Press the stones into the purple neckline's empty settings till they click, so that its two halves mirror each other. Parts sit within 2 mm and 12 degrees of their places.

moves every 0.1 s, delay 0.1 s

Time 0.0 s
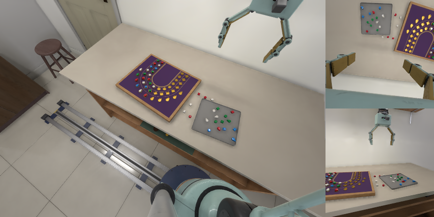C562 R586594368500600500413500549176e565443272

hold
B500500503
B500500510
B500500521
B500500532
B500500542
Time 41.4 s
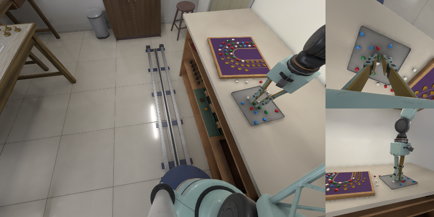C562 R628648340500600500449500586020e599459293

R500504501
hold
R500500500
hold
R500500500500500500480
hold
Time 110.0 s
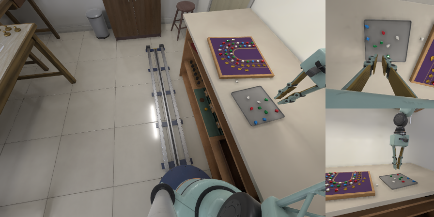C562 R648634335500600500486500599018e604455280

R491503499
R482506498
R473511497500501500500
R469515495500502500500
R474518496
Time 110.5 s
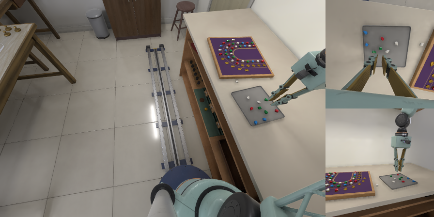C562 R637639334501600500488500599018e600454282

R482518497500501501500
R490515499
R495511500
hold
R500502499
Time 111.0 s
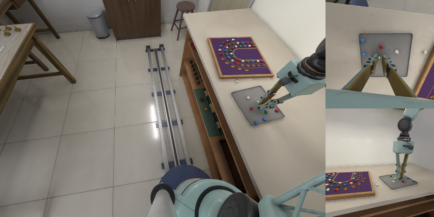C562 R633645333500600500488500599018e600457287

hold
hold
R507495501
R515489502
R522484502
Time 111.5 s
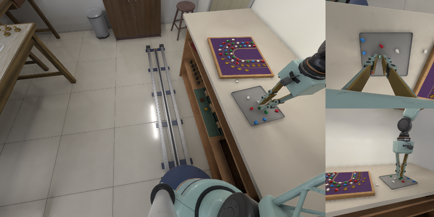C562 R637642334500600500488500599018e601456285

R526482503
R525482503
R521485503
R515489502
R510494501
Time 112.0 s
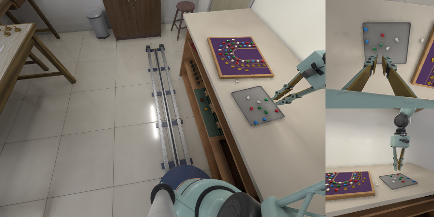C562 R648634335499600500488500599018e604455281

R505497501
R502499500
hold
hold
R492503499
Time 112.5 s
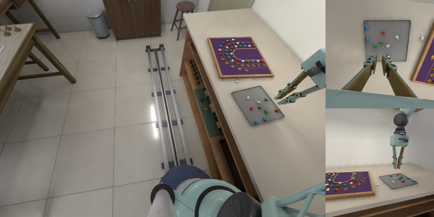C562 R648634335500600500488500599018e604455280

R482506498
R472511497500499499500
R468516496
R473518497500499500500
R482518498500499501500
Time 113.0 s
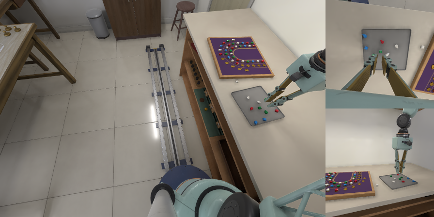C562 R636640333502600500487500599018e599455284

R490515499
R495511499
R499505499
hold
hold
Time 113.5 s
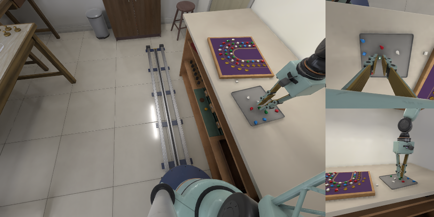C562 R633645333500600500486500599019e601457287

hold
R506495501
R514490502
R521484503
R526482504
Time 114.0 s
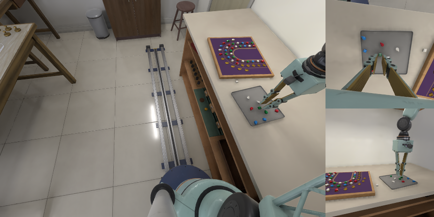C562 R638641334500600500486500599018e602456284

R525482503
R521485503
R515490502
R510494501
R505497501
